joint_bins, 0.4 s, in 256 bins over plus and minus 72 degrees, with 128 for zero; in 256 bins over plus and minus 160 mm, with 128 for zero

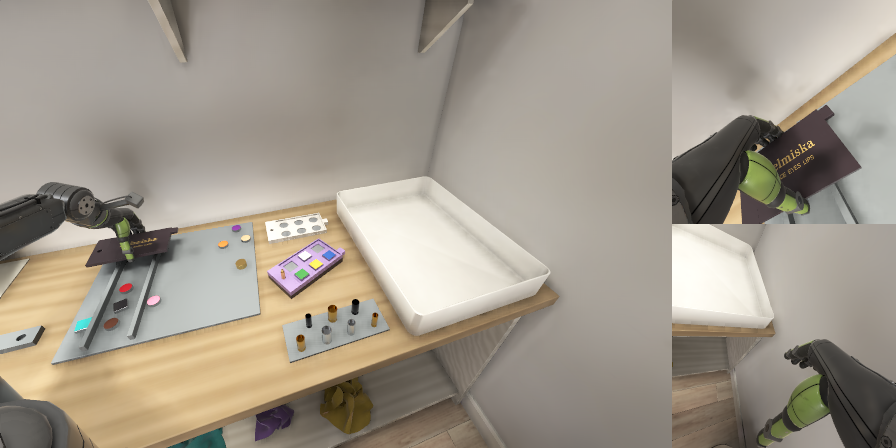R joints 88 82 -60 134 -100 87 -130, 378 -302 243, 0 0 -100, 100 0 0, 96, tips 15 -12 123, 21 106 124, 4 106 125, -13 107 122, -28 104 102. L joints 83 92 -95 68 81 -45 22, 391 731 67, -1 -1 -100, -76 -65 1, 91, tips 16 5 125, 21 -100 125, 4 -101 126, -13 -101 121, -28 -97 106. Torso joints 344. Base. Camera 100 35 546, 73 31 -61, 39 -92 0

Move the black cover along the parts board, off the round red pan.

128 128 128 128 128 128 128 255 128 128 128 128 128 128 128 128 128 128 128 128 128 128 128 123 120 125 115 138 136 120 202 128 128 128 128 128 128 128 128 128 128 128 128 128 128 128 128 128 128 128
